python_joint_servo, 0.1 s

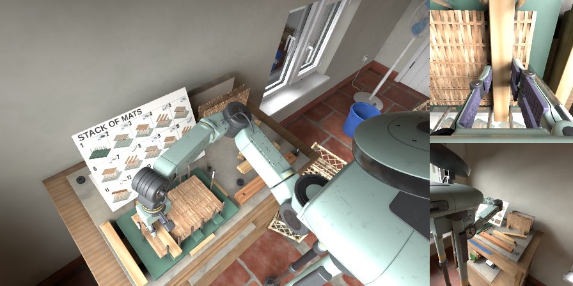R joints 6 107 -80 110 -71 93 -76, 507 351 81, 0 0 -100, -2 100 0, 29. Torso joints 618. Base. Camera 190 498 891, 43 -49 -76, -66 -75 11
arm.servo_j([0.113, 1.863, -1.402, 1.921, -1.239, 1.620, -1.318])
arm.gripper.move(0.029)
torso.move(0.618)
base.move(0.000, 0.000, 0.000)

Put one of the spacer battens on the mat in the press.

arm.gripper.move(0.042)
